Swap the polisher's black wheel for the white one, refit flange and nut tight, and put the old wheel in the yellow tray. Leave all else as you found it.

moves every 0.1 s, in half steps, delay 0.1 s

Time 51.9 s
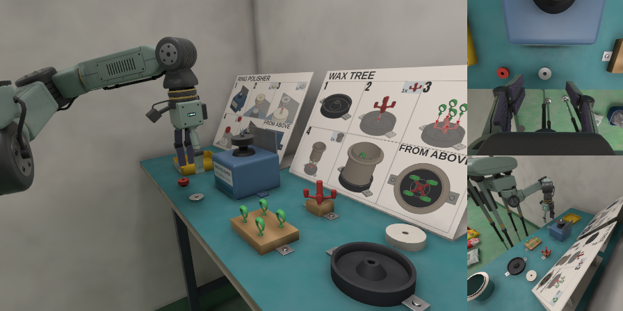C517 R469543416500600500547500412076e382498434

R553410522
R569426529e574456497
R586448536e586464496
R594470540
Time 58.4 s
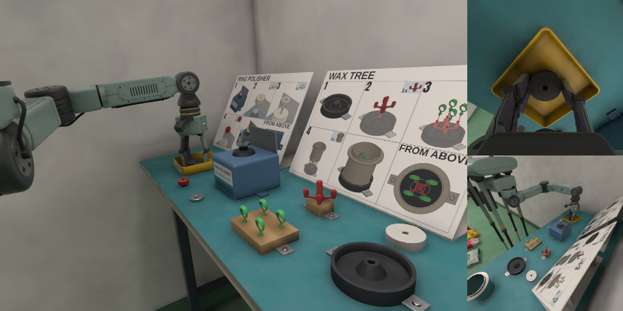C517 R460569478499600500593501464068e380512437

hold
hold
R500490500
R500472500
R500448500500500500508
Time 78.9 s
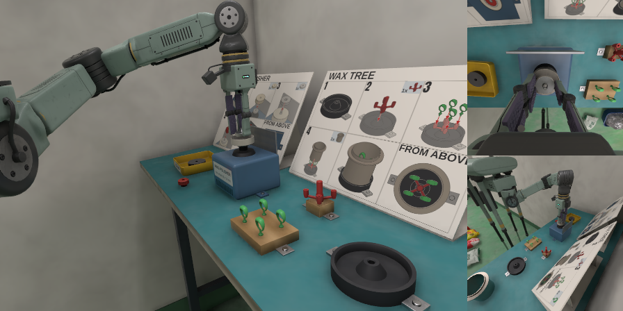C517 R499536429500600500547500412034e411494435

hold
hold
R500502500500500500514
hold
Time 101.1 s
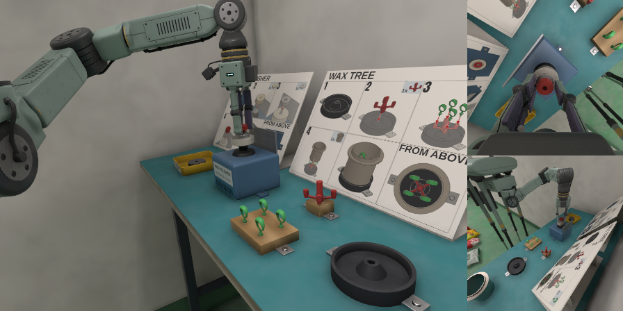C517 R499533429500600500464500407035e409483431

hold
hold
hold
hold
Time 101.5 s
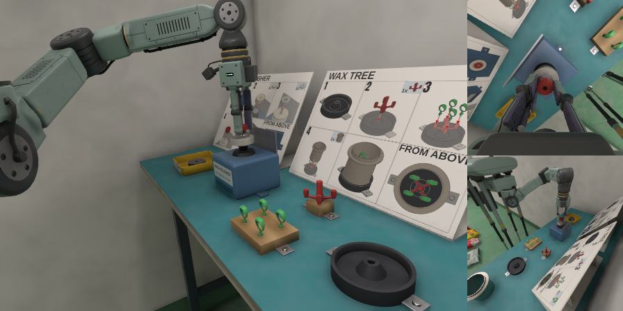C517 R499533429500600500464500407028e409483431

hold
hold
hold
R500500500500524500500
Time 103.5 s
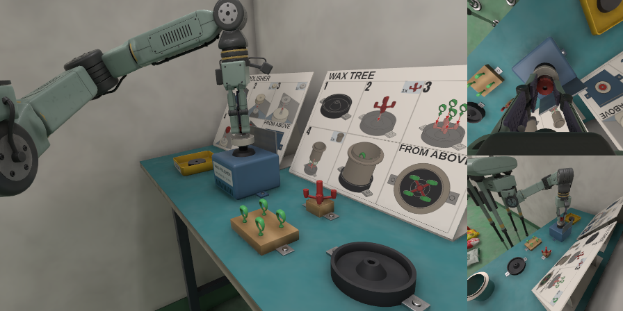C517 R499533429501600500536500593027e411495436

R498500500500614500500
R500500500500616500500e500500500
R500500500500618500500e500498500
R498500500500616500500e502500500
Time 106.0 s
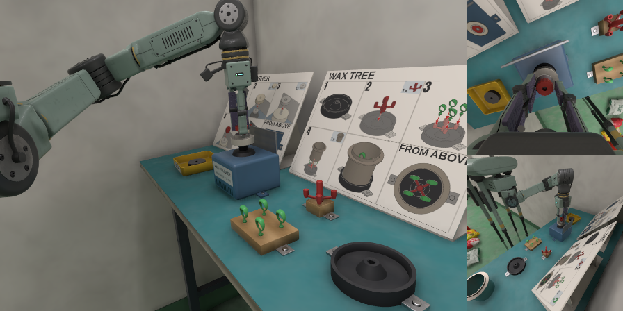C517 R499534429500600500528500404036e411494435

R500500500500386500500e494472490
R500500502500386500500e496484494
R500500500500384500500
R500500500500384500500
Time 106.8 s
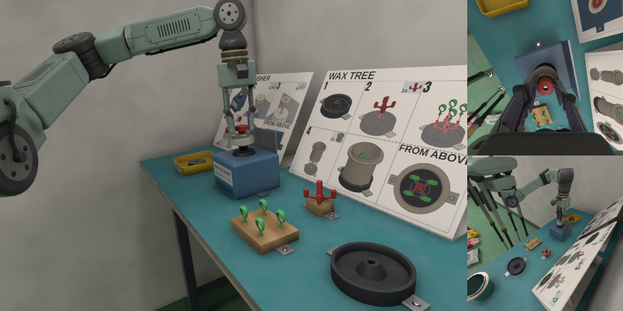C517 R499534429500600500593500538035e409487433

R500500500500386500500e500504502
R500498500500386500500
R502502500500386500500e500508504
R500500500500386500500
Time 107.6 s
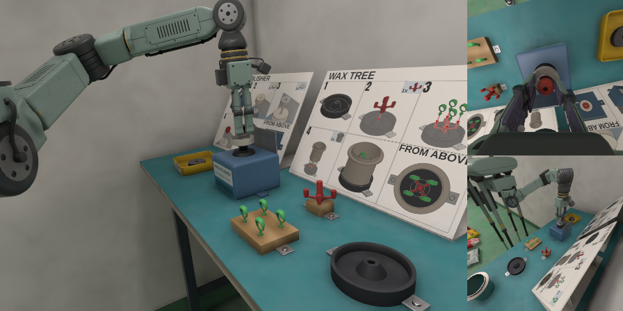C517 R499533429500600500445500583035e409486432

R500500500500384500500e502500500
R500500500500386500500e502504502
R500500500500386500500
R500500500500386500500e502502500
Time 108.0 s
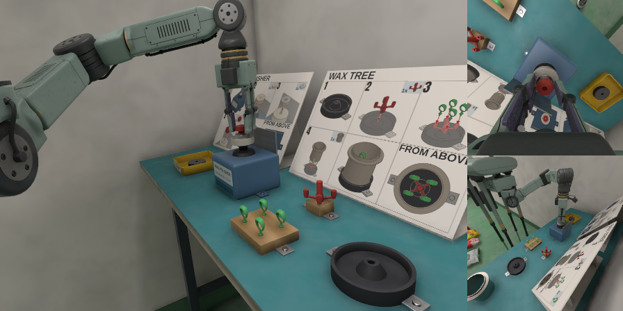C517 R499533429500600500401500515035e409485432

R500500500500386502500
R500502500500386500500e504504502
R500498500500386500500e502500502
R500500500500386500500
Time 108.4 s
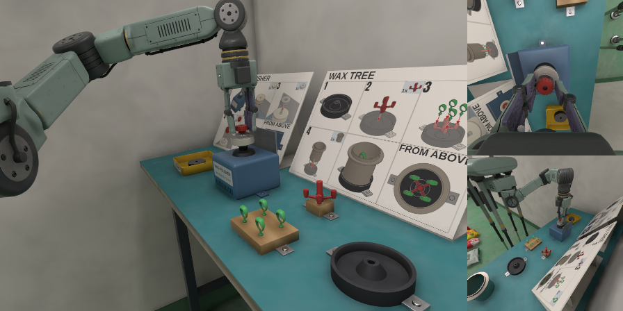C517 R499533429500600500423500436035e409486432

R500500500500386500500
R500500500500412500500
R500500500500454500500
hold
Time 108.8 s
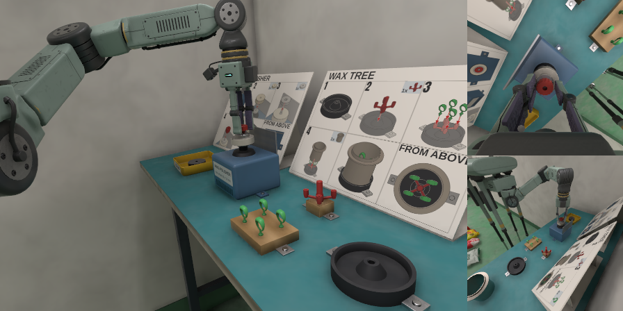C517 R499534429500600500463500407035e409480430

hold
R500498500500502500464
hold
hold
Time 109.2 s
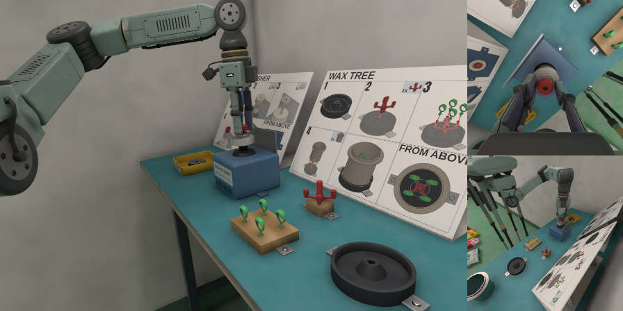C517 R499533429500600500463500407029e409480430

R500500500
hold
hold
hold
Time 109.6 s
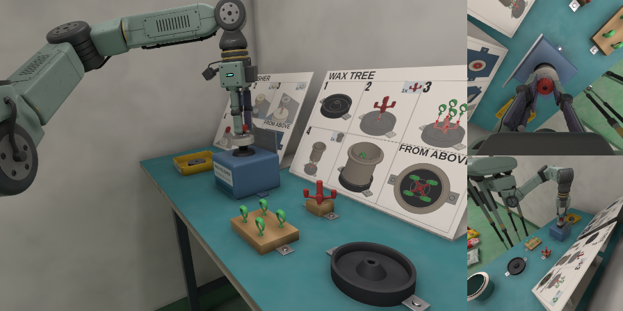C517 R499533429500600500463500407027e409480430

hold
R500500500500524500500
R500500500500570500500e503530514
R500500500500602500500
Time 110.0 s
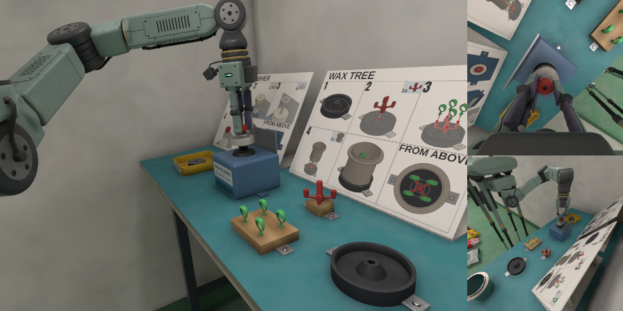C517 R499533429500600500443500418027e409483431

R500500500500612500500
R500500500500614500500
R500500500500614500500
R500500500500616500500
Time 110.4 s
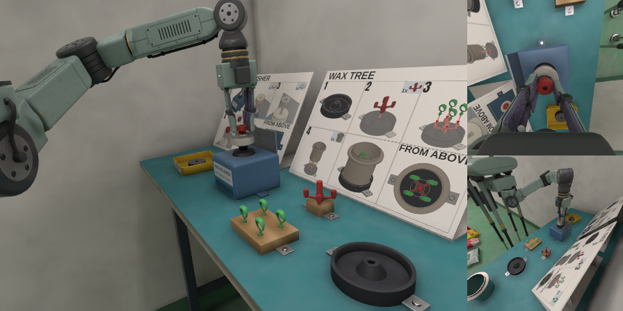C517 R499533429500600501401500485027e410490434

R500500498500616500500
R500500498498612500500
R500500498498614500500e502514504
R500500498500616500500e500506502
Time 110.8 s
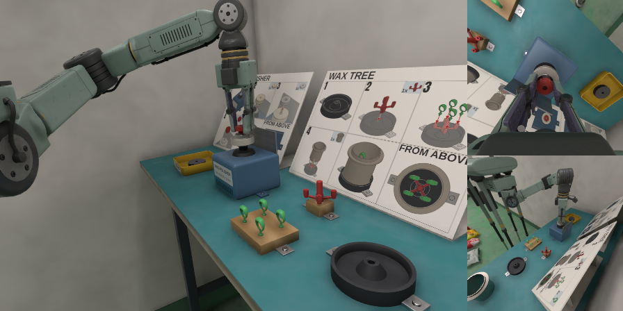C517 R499533429500600501423500564027e411495435

R500500498498614500500
R500500498498614500500e498498500
R498500498500616500500
R498500498500614500500e498500500
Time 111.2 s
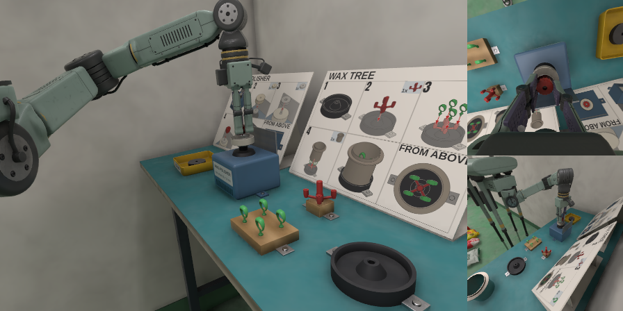C517 R499534429501600500507500600027e411495436

R498500498498616500500e498496498
R498500500498614500500
R498500500500614500500e500498500
R498500500500614500500e500498500
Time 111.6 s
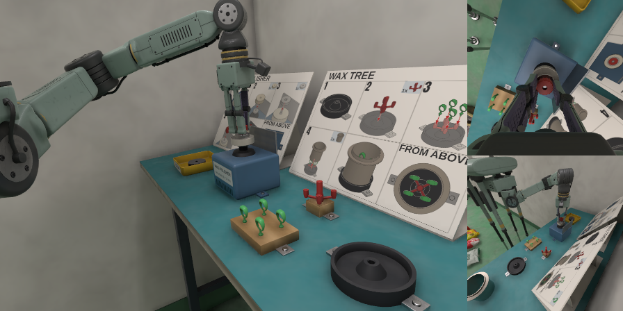C517 R499534429501600500571500570027e411495436

R498500500500614500500e502506502
R498500500500614500500e500496498
R498500500500614500500
R498500500500614500500e502500500
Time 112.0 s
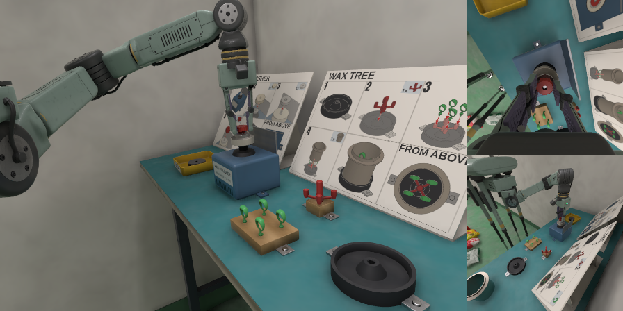C517 R499534429500600500600500494027e411496436

R498500500500614500500e500492498
R498500500500616500500
R500500502500616500500e500494498
R500500502500616500500e500494498
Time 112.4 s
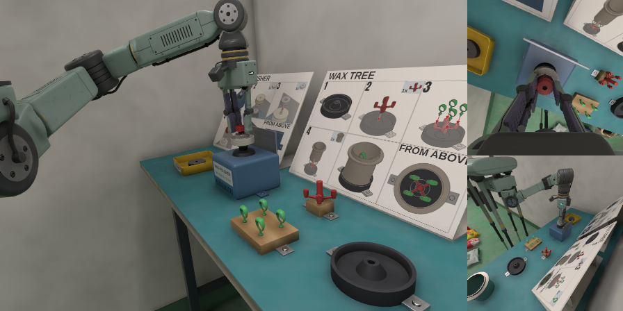C517 R499534429500600500563500423027e411495436

R500500502500616500500
R500500502500588500500
R500500500500546500500
hold
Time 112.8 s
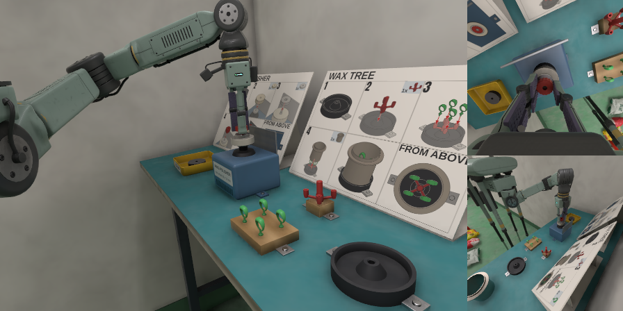C517 R499534429500600500507500400027e412497436

hold
R500500500500500500510
R500500500500500500509
hold
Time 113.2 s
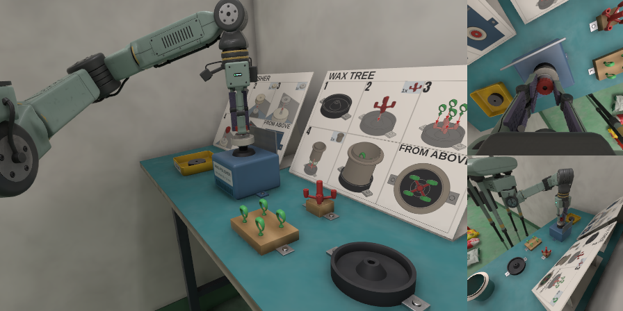C517 R499534429500600500506500400034e412497436

hold
R500500500500492500500
R500500500500454500500
R500500500500412500500
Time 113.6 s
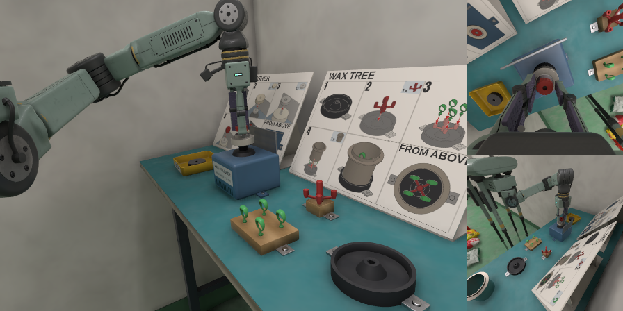C517 R499534429500600500518500402036e412496436

R500500500500388500500
R500500500500386500500
R500500500500384500500e491464488
R500500502500386500500
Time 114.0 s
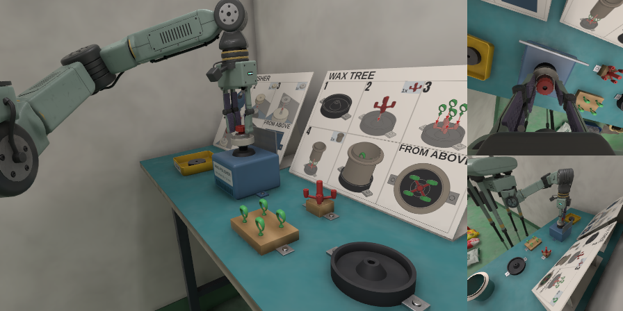C517 R499534429500600500589500455036e410490434

R500500502500384500500
R500500500500384500500e496490496
R500500500500386500500
R500500500500386500500e498500500
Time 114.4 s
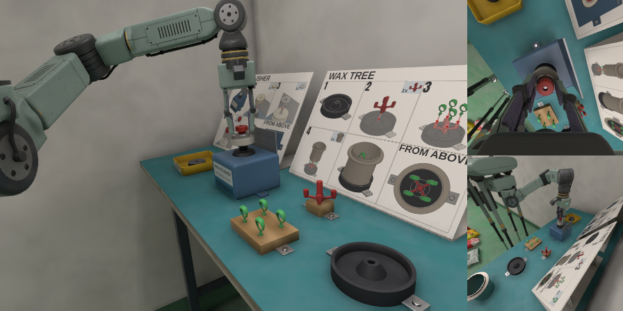C517 R499534429500600500596500527036e409486432

R500498500500386500500e498502500
R500500498500386500500e500508502
R500500500500386500500e500502500
R500500500500386500500e498494498
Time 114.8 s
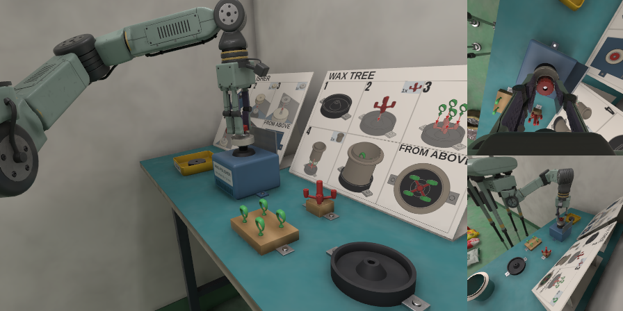C517 R499534429500600500545500589036e409487433

R500500500500386500500e500498500
R500500500500384500500e500500500
R500500500500384500500e502508504
R500500500500386500500
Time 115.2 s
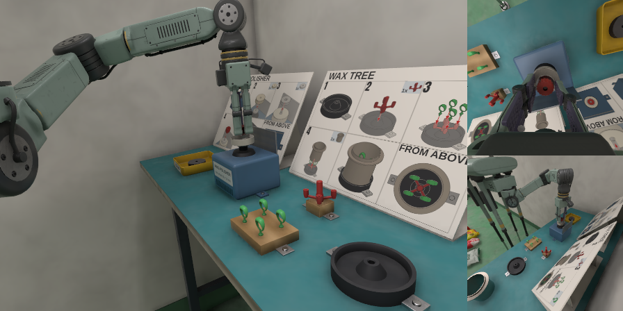C517 R499534429501600500463500593036e409487433

R500500500500386500500e502500500
R500500500500386502500e502498498
R500500500500384500500e502506502
R500500500500384500500e502498500
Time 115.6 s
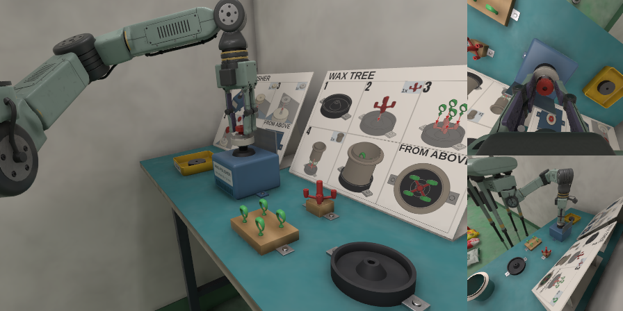C517 R499534429500600500407500536036e409486432

R500500500500384500500e502504502
R500500502500386502500e502500500
R500500500500386500500e502496498
R500500500500386500500e500500500
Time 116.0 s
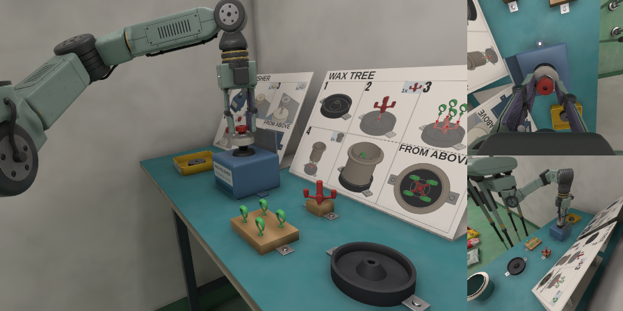C517 R499534429500600500416500445036e409486432

R500500498500386500500
R500500500500394500500e500480492
R500500500500430500500
hold
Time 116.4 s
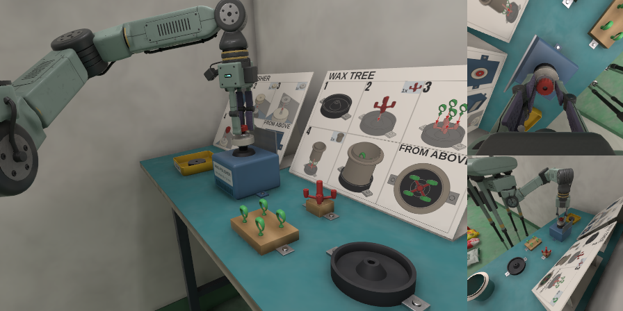C517 R499534429500600500462500408036e409483431

R500500500
R500498500500500500464
hold
R500500500
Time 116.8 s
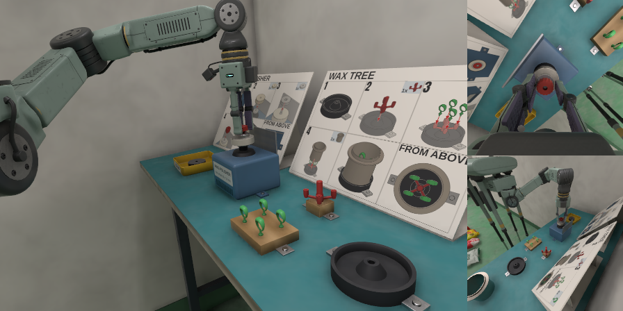C517 R499534429500600500464500407033e409483431

hold
hold
hold
hold
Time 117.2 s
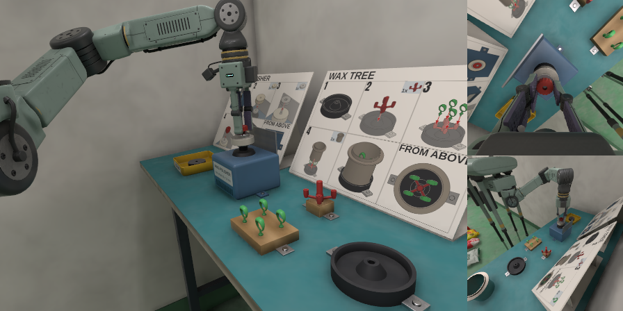C517 R499534429500600500464500407027e409483431

hold
hold
hold
R500502500500544500500
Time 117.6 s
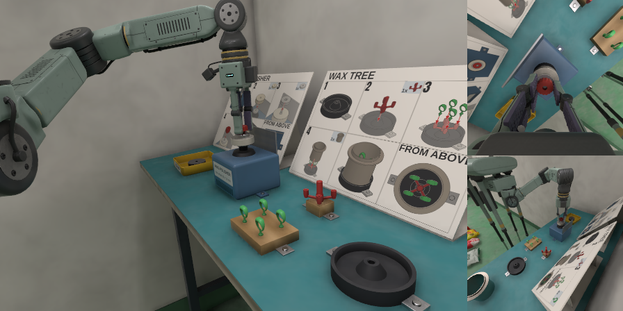C517 R499534429500600500464500407027e409483431

R500502500500588500500
R500502500500604500500
R500502500500608500500
R500502500500608500500
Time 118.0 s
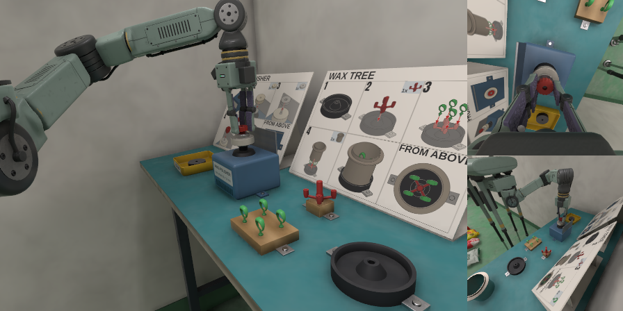C517 R499534429500600500413500451027e410488433

R500502500500608500500e509536512
R500502500500608500500
R500502500500610500500
R500502498500608500500e500504502
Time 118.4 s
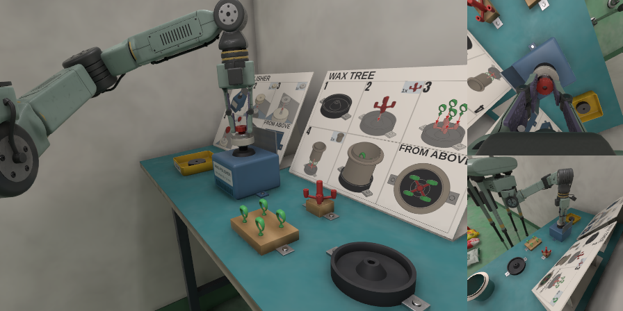C517 R499534429500600501407500536027e411495436

R500502498500608500500
R500502498498608500500
R500502498498608500500e498500500
R500502498500608500500e496492498
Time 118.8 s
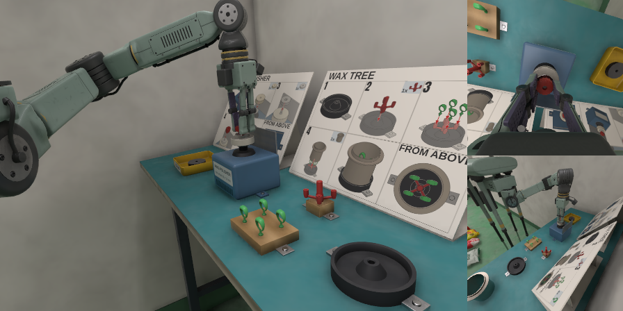C517 R499534429501600501459500591027e411496436

R500502498500606500500
R498502498498608500500e498500500
R498502498498608500500
R498502498500606500500e500500500
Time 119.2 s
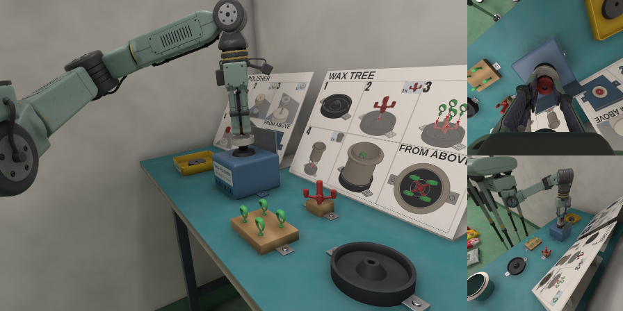C517 R499534429501600500526500596027e411496436

R498502500500606500500e498492498
R498502500500608500500
R498502500500606500500e502506502
R498502500500606500500e500494498
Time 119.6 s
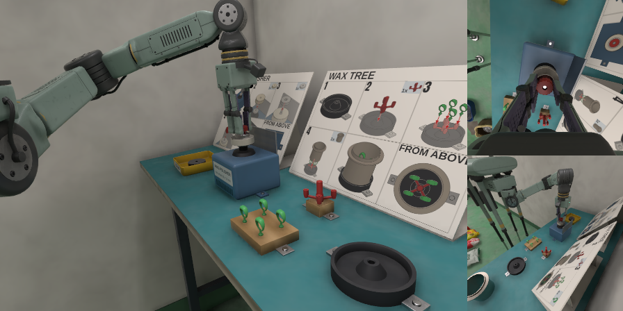C517 R499534429501600500591499542027e411496436

R498502500500606500500
R498502500500606500500e500500500
R498502500500606500500e500492498
R498502500500608500500
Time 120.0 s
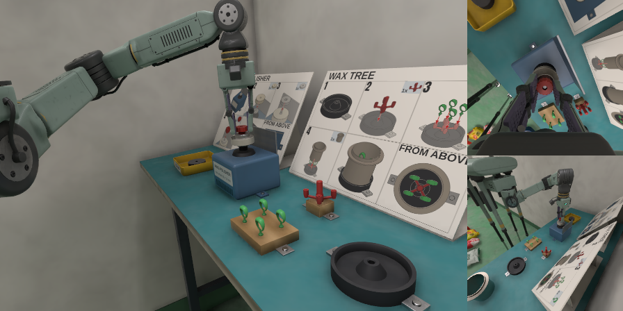C517 R499534429500600500594500466027e411495436

R498502500500606500500e502502500
R498502502500596500500e500494498
R500502502500590500500
R500502502500586500500
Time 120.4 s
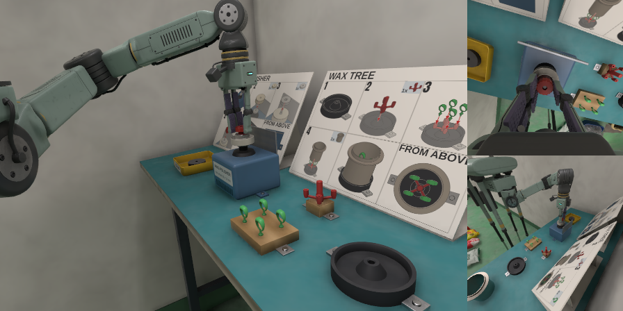C517 R499534429500600500559500419028e411495436

R500500500500580500500
R500500500500552500500
R500500500500524500500
hold
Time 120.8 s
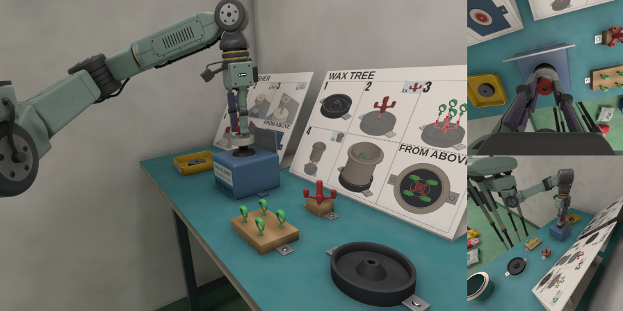C517 R499534429500600500526500403027e412498436

hold
R498500500500502500519
hold
hold
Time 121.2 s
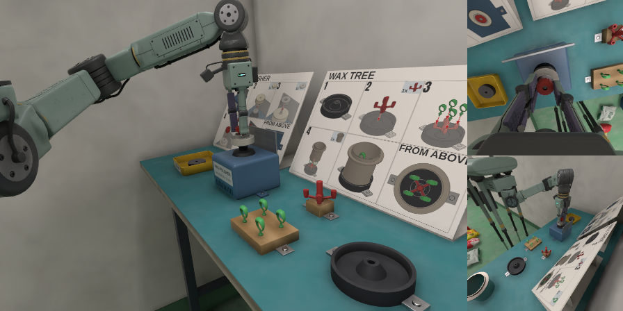C517 R499534429500600500525500403035e412498436

hold
hold
hold
R500498500
R500488500
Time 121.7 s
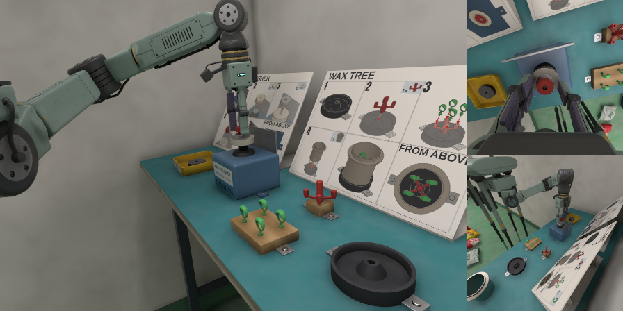C517 R499534429500600500524500403046e412498436

R500474500500500500539
R500458500
R498446500
R490436494
